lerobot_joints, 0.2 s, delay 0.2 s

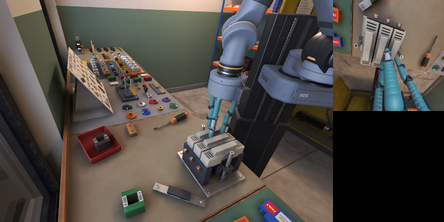R joints 17 66 26 137 -3 20 -94, 248 -300 996, 1 0 -100, 9 -100 0, 42. Torso joints 883. Base. Camera 712 -408 1345, -83 -11 -54, -16 99 4
{"j1.pos": 16.6, "j2.pos": 65.5, "j3.pos": 25.5, "j4.pos": 137.5, "j5.pos": -3.4, "j6.pos": 19.6, "j7.pos": -93.6, "grip.pos": 33, "t1.pos": 882.9, "forward.pos": 0.0, "left.pos": 0.0, "turn_left.pos": 0.0}

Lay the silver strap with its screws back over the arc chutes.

{"j1.pos": 16.9, "j2.pos": 57.5, "j3.pos": 23.8, "j4.pos": 128.6, "j5.pos": -7.1, "j6.pos": 31.7, "j7.pos": -92.0, "grip.pos": 35, "t1.pos": 882.9, "forward.pos": 0.1, "left.pos": 0.1, "turn_left.pos": 0.0}
